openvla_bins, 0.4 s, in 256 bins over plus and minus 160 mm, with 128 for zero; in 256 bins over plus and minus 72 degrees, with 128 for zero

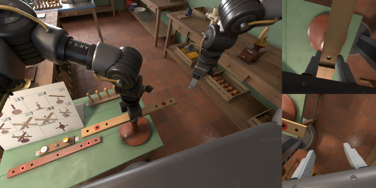R 245 -52 530, 0 60 80, 59 -64 49, 65. L -37 97 531, 0 61 80, 37 74 -56, 36. Base. Camera 703, 0 -60 -80

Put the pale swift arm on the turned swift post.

128 128 128 128 128 128 152 128 130 139 128 128 128 58 128 128 128
